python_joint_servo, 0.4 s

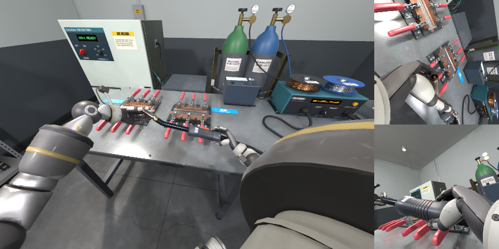R joints -23 30 23 109 -5 25 94, 459 -382 131, 79 58 -21, 57 -55 61, 34, tips 8 14 104, 17 62 105, 3 60 105, -10 56 102, -23 58 92. L joints 70 8 -50 75 -99 58 -89, 641 -172 246, -32 -94 -8, -66 16 73, 76, tips 13 5 104, 18 -84 105, 3 -84 105, -10 -84 102, -23 -81 89. Torso joints 232. Head -36 40. Camera 193 -50 541, 62 -45 -64, -58 -81 0
right.servo_j([-0.399, 0.519, 0.408, 1.904, -0.083, 0.444, 1.642])
right.gripper.move(0.034)
right.move_thumb(0.008, 0.014, 0.104)
right.move_index(0.017, 0.062, 0.105)
right.move_middle(0.003, 0.060, 0.105)
right.move_ring(-0.010, 0.056, 0.102)
right.move_little(-0.023, 0.058, 0.092)
left.servo_j([1.226, 0.140, -0.879, 1.303, -1.732, 1.019, -1.549])
left.gripper.move(0.076)
left.move_thumb(0.013, 0.005, 0.104)
left.move_index(0.018, -0.084, 0.105)
left.move_middle(0.003, -0.084, 0.105)
left.move_ring(-0.010, -0.084, 0.102)
left.move_little(-0.023, -0.081, 0.089)
torso.move(0.232)
head.move(-0.621, 0.699)

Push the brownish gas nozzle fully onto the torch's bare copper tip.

right.servo_j([-0.394, 0.525, 0.405, 1.890, -0.078, 0.476, 1.650])
right.gripper.move(0.019)
right.move_thumb(0.016, 0.059, 0.084)
right.move_index(0.017, 0.041, 0.099)
right.move_middle(0.004, 0.048, 0.101)
right.move_ring(-0.010, 0.052, 0.101)
right.move_little(-0.024, 0.058, 0.092)
left.servo_j([1.231, 0.141, -0.875, 1.295, -1.724, 1.023, -1.557])
left.move_thumb(0.012, 0.005, 0.104)
left.move_middle(0.004, -0.085, 0.105)
left.move_little(-0.024, -0.084, 0.088)
